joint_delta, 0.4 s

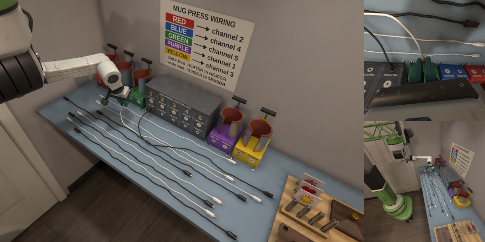R joints -85 60 100 101 -46 -71 -41, 764 197 77, 32 11 -94, -31 95 0, 11. Torso joints 528. Base. Camera 228 -443 736, 63 36 -69, 55 -83 8

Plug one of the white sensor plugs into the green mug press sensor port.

R551509516409427595698489 B500500500
